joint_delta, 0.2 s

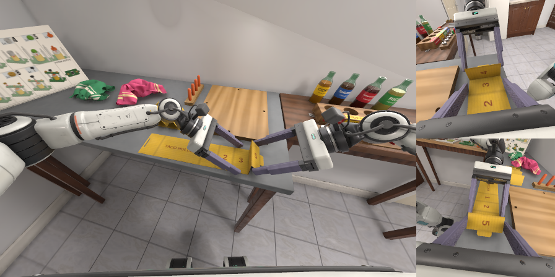R joints 109 79 -121 124 -55 39 -54, 401 -163 40, 20 74 -64, 97 -26 0, 99. L joints 79 27 -91 92 -54 47 -60, 415 -104 17, -22 -79 -57, -97 26 0, 99. Torso joints 310. Base. Head -1 47. Camera 149 -2 399, 68 -1 -74, -2 -100 0

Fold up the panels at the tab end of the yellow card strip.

R586403475508387563704495 L499499500497500501498495 T501 E501500
